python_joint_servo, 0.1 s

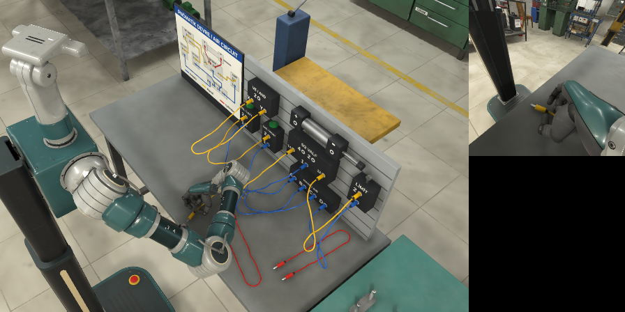R joints 35 37 -54 92 -87 96 121, 353 -93 17, -41 -16 -90, -36 93 1, 11, tips 17 29 106, 17 65 108, 7 43 74, -10 40 66, -21 40 59. Torso joints 711. Base. Camera -76 -871 1277, 41 53 -74, 79 -61 0
arm.servo_j([0.620, 0.639, -0.937, 1.605, -1.522, 1.670, 2.112])
arm.gripper.move(0.011)
arm.move_thumb(0.017, 0.029, 0.106)
arm.move_index(0.017, 0.065, 0.108)
arm.move_middle(0.007, 0.043, 0.074)
arm.move_ring(-0.010, 0.040, 0.066)
arm.move_little(-0.021, 0.040, 0.059)
torso.move(0.711)
base.move(0.000, 0.000, 0.000)

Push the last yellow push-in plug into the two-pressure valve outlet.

arm.servo_j([0.614, 0.641, -0.937, 1.609, -1.523, 1.664, 2.114])
arm.move_index(0.017, 0.066, 0.108)
arm.move_middle(0.006, 0.043, 0.074)
arm.move_ring(-0.010, 0.040, 0.065)
